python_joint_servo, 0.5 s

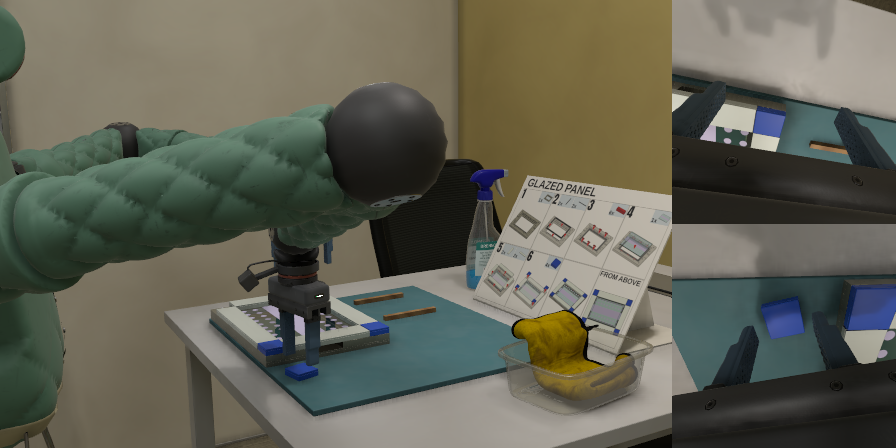R joints 109 38 -114 132 -87 71 70, 542 -76 50, 0 0 -100, -33 94 0, 55. L joints 106 66 -107 117 94 -85 -33, 675 366 95, 0 0 -100, 99 13 0, 110. Torso joints 490. Camera 232 -1226 476, 31 93 -18, 95 -32 -3
right.servo_j([1.907, 0.666, -1.996, 2.300, -1.517, 1.235, 1.230])
right.gripper.move(0.055)
left.servo_j([1.851, 1.149, -1.868, 2.038, 1.648, -1.476, -0.569])
left.gripper.move(0.110)
torso.move(0.490)

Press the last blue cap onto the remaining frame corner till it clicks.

right.servo_j([1.896, 0.663, -2.004, 2.300, -1.535, 1.230, 1.232])
left.servo_j([1.851, 1.149, -1.868, 2.039, 1.648, -1.476, -0.568])
